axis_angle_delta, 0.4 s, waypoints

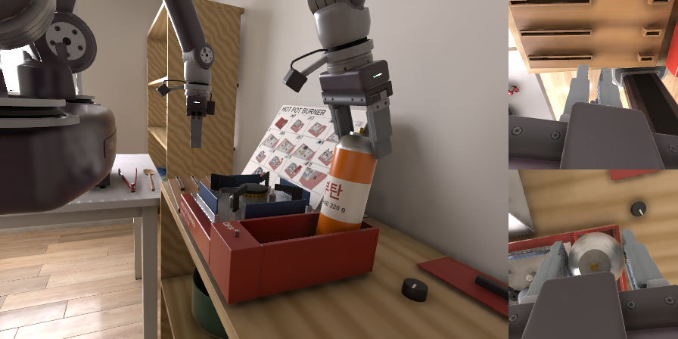R 512 -139 211, 39 0 -92, 0 -100 0, 65. L 347 294 148, -1 -1 -100, -26 -97 1, 14. Base. Camera 158 -492 262, 41 88 -22, 91 -41 7

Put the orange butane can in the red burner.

right position: -0.5 0.2 -3.5; rotation: 0.57 0.82 0.00 0.4; gripper: 5.5
left position: 0.0 0.0 0.0
base: 0.0 0.0 0.0
